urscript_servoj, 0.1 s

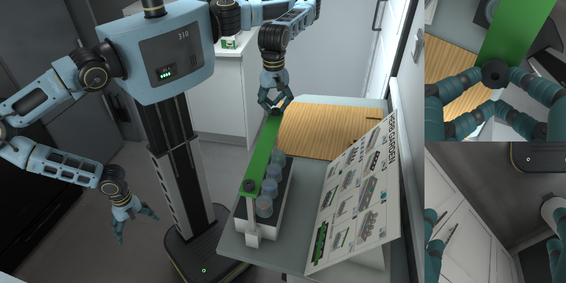R joints -10 84 -50 128 -141 52 149, 212 -320 -6, 0 0 -100, 0 100 0, 112, tips 19 -66 131, 19 66 131, -19 66 131, -19 -66 131. L joints 85 69 -85 141 -91 92 -52, 320 203 250, 0 1 -100, -55 -84 0, 22, tips 19 18 129, 19 -19 130, -19 -5 125, -19 4 126. Torso joints 905. Base. Camera 874 -361 761, -68 39 -62, 58 80 -14
servoj([-0.1767, 1.4579, -0.8720, 2.2350, -2.4661, 0.9132, 2.6026]) # right
rq_move(0) # right
set_thumb([0.019, -0.066, 0.131]) # right
set_index([0.019, 0.066, 0.131]) # right
set_middle([-0.019, 0.066, 0.131]) # right
set_ring([-0.019, -0.066, 0.131]) # right
servoj([1.4811, 1.2051, -1.4869, 2.4564, -1.5945, 1.5991, -0.9027]) # left
rq_move(206) # left
set_thumb([0.019, 0.018, 0.129]) # left
set_index([0.019, -0.019, 0.130]) # left
set_middle([-0.019, -0.005, 0.125]) # left
set_ring([-0.019, 0.004, 0.126]) # left
set_torso([0.905])
set_base([0.000, 0.000, 0.0000])

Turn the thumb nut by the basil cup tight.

servoj([-0.1778, 1.4525, -0.8733, 2.2312, -2.4708, 0.9139, 2.6027]) # right
servoj([1.5055, 1.2257, -1.5149, 2.4522, -1.5900, 1.5796, -1.1619]) # left
rq_move(239) # left
set_thumb([0.019, -0.014, 0.110]) # left
set_index([0.019, 0.029, 0.093]) # left
set_middle([-0.019, 0.028, 0.098]) # left
set_ring([-0.019, -0.029, 0.098]) # left
set_torso([0.906])
set_base([0.000, 0.000, 0.0002])
